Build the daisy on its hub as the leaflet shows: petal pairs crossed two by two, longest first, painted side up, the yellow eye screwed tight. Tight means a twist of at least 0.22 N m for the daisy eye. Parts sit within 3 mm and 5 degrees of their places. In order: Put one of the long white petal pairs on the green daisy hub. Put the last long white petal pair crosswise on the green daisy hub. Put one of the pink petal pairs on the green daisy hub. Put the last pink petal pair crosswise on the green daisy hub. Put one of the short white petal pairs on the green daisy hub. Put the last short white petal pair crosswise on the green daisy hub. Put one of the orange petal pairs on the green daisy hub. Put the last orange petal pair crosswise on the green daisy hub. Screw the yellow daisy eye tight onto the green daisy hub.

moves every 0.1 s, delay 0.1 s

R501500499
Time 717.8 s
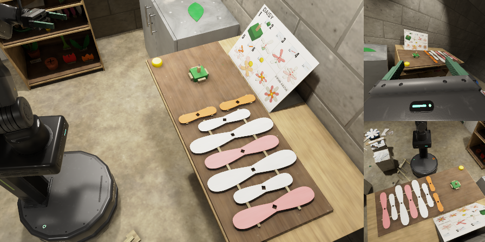C556 R375686497599507488491467406110e330616442

B503501498
B512505494
B525511488
B537516482
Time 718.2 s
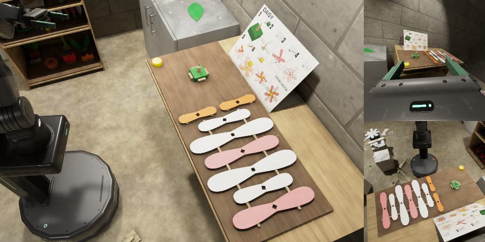C556 R378685498599507487490467406110e332616444

B546519476
B553522472
B558524470
B559525470
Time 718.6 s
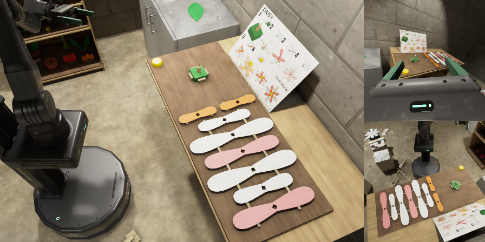C556 R406686504598507480483466407110e353616452

B558524471
B554522472
R500499498 B548519475
B539516480
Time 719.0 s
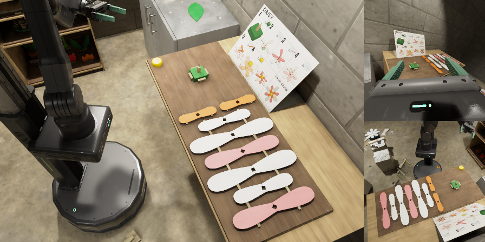C556 R439686508596507472475466409110e382616461

B528512486
B515507492
hold
hold
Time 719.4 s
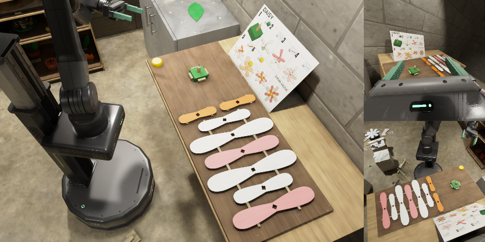C556 R453686509594507468472466410110e397616465

hold
hold
hold
hold
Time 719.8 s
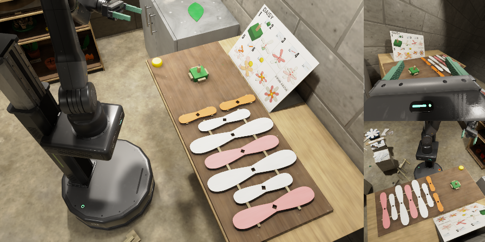C556 R452686509595507468472466410110e397616465

hold
R501501499
R501504499e500505500
R501509499e500510500
R500514498e500515500
R500518498e500519501
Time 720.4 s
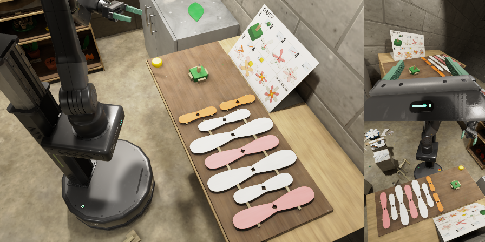C556 R452688509595507468472466410110e397618465

R500523499e500522502
R501526499e500524504
R501525499e500523503
R501522499e500522501
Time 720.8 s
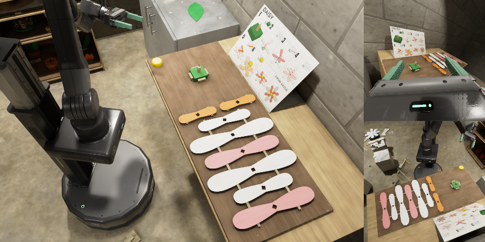C556 R452697509595507468472467410110e397627466

R501520499e500521500
R501521499e500521500
R500521498e500522501
R500520498e500521500
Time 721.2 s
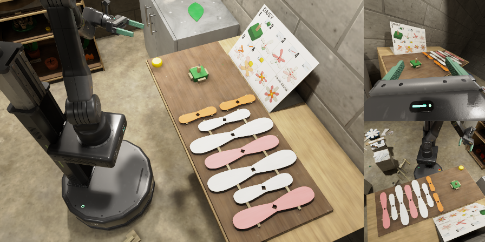C556 R452707509595507468472467410110e397636466

R500519499e500520499
R501520499e500521500
R501521499e500522501
R501522499e500522501
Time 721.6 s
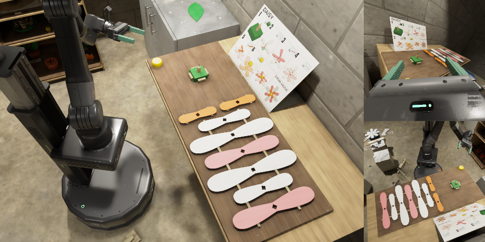C556 R452716509595507468472467410110e397645466

R501521499e500522501
R500520499e500521500
R500520499e500521500
R500520499e500521500
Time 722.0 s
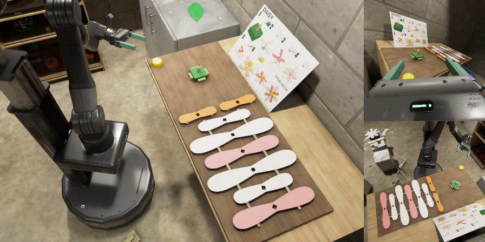C556 R452725509595507468472466410110e397654466

R501520499e500521500
R501520499e500521500
R501520499e500521500
R501519499e500520499
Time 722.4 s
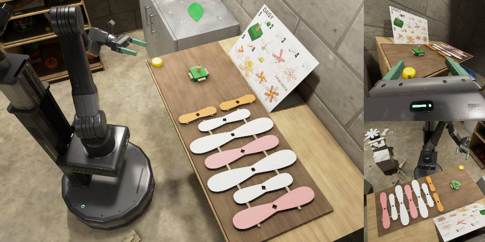C556 R452734509595507468472466410110e397663466

R500515499e500519496
R500509499e500513496
hold
R501501499
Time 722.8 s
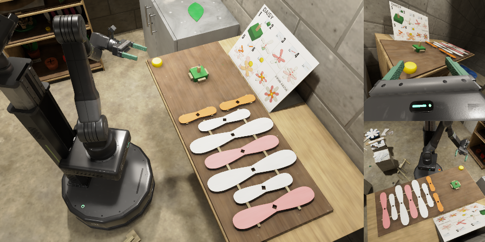C556 R452740509595507468472466410110e397671465

hold
hold
hold
R513500488501500501460
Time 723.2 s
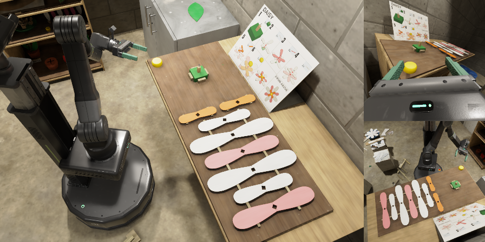C556 R452741509595507468472466410110e397671465

R527500477502500503460
R537499468503500504460
R540500465503500505500
R540501463503499505500
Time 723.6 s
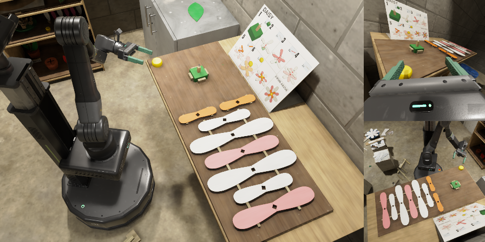C556 R462740501594511468473468409110e402668458

R540501463504498505500
R540501463504498506500
R539501462504498506460
R538501461505497506473
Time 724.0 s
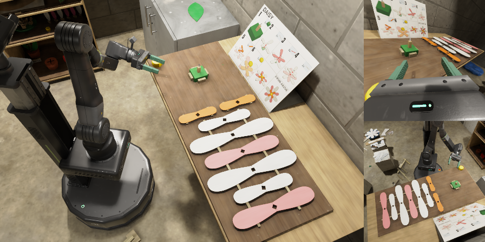C556 R479741485593520471477471407079e408663443

R538501460505497506500
R537502460504498506500
R536502460504498506500
R536502460504498506500
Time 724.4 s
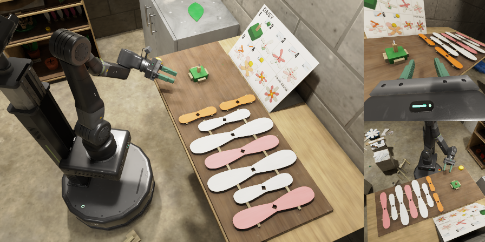C556 R495742469592530475482475405052e408661428

R536501459504498506500
R536501459503498506500
R535502459503498507500
R535502459503497507500
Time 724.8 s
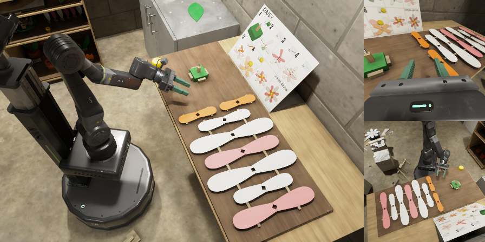C556 R511742451590539480487479403052e405660420

R535501459503497506500
R534502458503497506500
R534503458503496507500
R533503458503495507500
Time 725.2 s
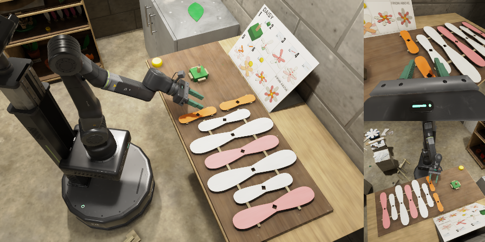C556 R525744434586549485493482402052e407660419

R532503458503494507500
R532503457503493506500
R531504457503492506500
R529505457503492507500
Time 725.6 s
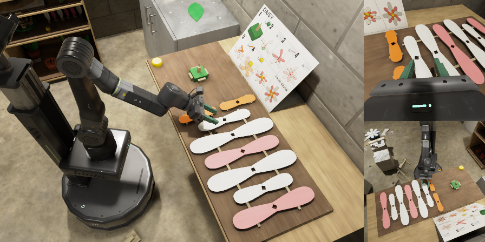C556 R539745416581558495504487401052e416661417

R528505456503492507500
R527506455503491506500
R526506456503491505500
R525506455502491505500
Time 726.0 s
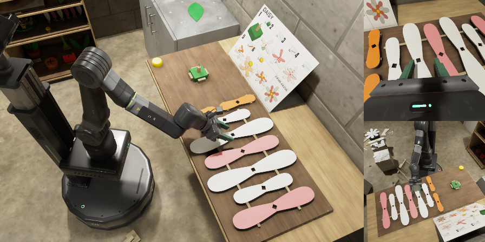C556 R552748397575566508518492402052e431664408

R524507454502492505500
R522507453502493504500
R520507454502493503500
R517506459502495502500
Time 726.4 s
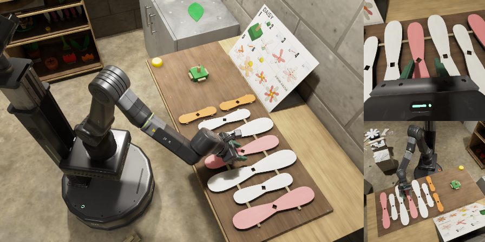C556 R562751377568571520530498405052e445672395

R513506466501497502500
R507503481500498501500
R502500494
hold
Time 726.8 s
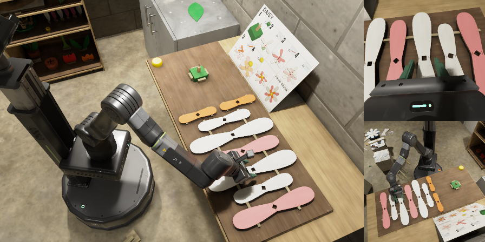C556 R568754362564572525536501407052e453679384

hold
hold
hold
R499498501
R499498502
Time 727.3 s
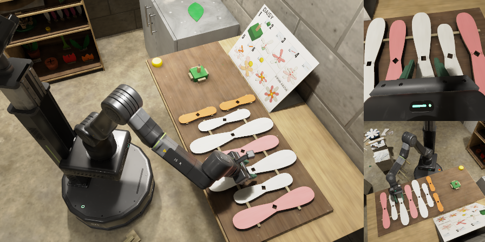C556 R568754362565572525536500407052e453679384

hold
hold
hold
R505500503
R510502506
